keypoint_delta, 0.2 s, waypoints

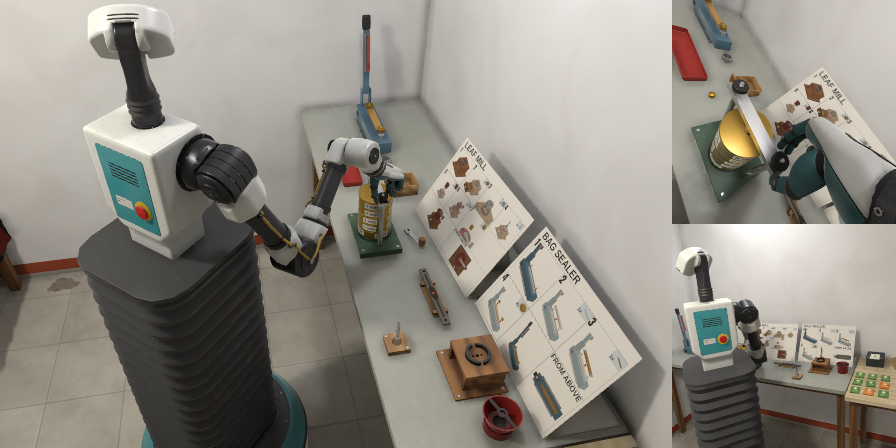R 134 995 1305, 1 100 -1, 73 0 68, 37, tips 15 21 124, 23 73 126, 7 73 125, -9 40 66, -22 39 60. Base. Camera 1215, 0 65 76, 100 0 0

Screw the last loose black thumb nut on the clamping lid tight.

R501500500522499490473499511t500503500i500496500m500497500r500500500l500500500
